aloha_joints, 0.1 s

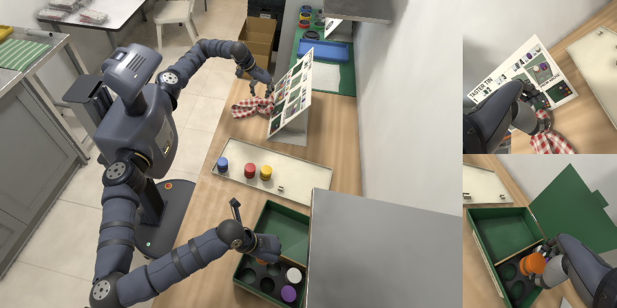R joints 102 74 -92 111 78 -66 25, 533 -341 156, 2 -6 -100, 97 23 1, 28, tips 16 17 125, 15 75 126, 6 45 62, -10 43 56, -22 42 51. L joints 68 78 -41 127 77 -89 44, 450 329 205, 0 0 -100, -100 0 0, 40, tips 15 -19 124, 21 -74 125, 4 -75 125, -12 -75 122, -28 -77 109. Torso joints 581. Base. Camera 470 -594 1002, -10 58 -81, 99 16 0
[1.190, 1.363, -0.711, 2.212, 1.335, -1.554, 0.767, 0.42, 0.015, -0.019, 0.124, 0.021, -0.074, 0.125, 0.004, -0.075, 0.125, -0.012, -0.075, 0.122, -0.028, -0.077, 0.109, 1.787, 1.300, -1.599, 1.944, 1.361, -1.146, 0.442, 0.29, 0.016, 0.017, 0.125, 0.015, 0.075, 0.126, 0.006, 0.045, 0.062, -0.010, 0.043, 0.056, -0.022, 0.042, 0.051, 0.581, 0.000, 0.000, 0.000]

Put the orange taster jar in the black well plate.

[1.191, 1.363, -0.711, 2.212, 1.335, -1.555, 0.766, 0.42, 0.015, -0.019, 0.124, 0.021, -0.075, 0.125, 0.004, -0.074, 0.125, -0.012, -0.075, 0.122, -0.027, -0.077, 0.109, 1.755, 1.320, -1.586, 1.803, 1.418, -1.102, 0.271, 0.13, 0.016, 0.030, 0.123, 0.016, 0.062, 0.124, 0.006, 0.045, 0.063, -0.010, 0.043, 0.056, -0.021, 0.041, 0.051, 0.581, 0.000, 0.000, 0.000]
